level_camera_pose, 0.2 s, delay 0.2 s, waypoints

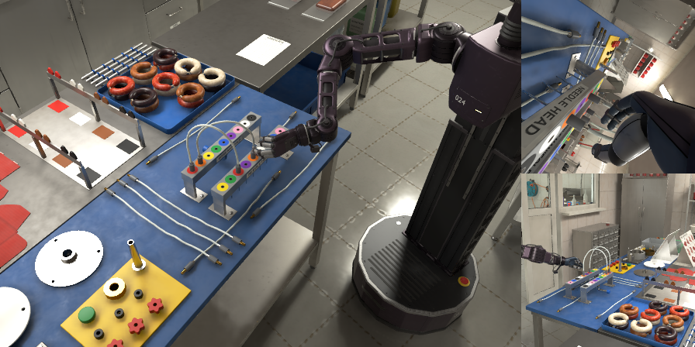R -1 919 976, -85 27 45, -47 -1 -88, 28, tips 13 19 104, 20 60 105, 5 59 105, -9 34 56, -18 33 50. Base. Camera 1077, 0 73 68, 100 0 0
R500730494415527545453499412028t500500500i500500500m500500500r500500500l500500500 B500500500

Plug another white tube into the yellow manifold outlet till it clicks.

R502727499421541546448498414029t500501500i500501500l499500500
